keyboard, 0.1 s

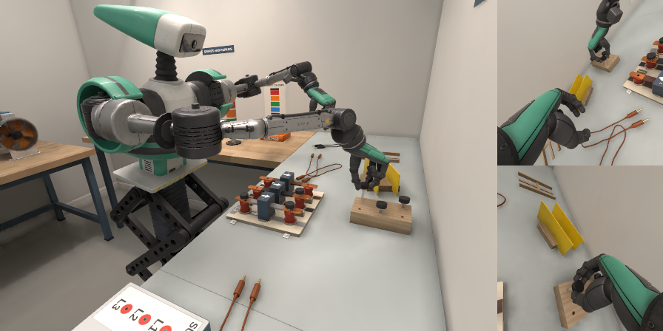R 298 328 662, -1 100 -1, 96 1 27, 18, tips 15 30 124, 24 62 125, 6 63 125, -10 40 61, -21 40 55. L 252 224 959, 0 100 0, -66 0 75, 32, tips 15 -24 125, 23 -70 125, 6 -70 125, -10 -40 66, -22 -39 59. Base. Camera 1216, -2 36 93, 100 6 0

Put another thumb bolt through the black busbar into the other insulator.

R> a9 r10 w3 q1 x15 L> x1
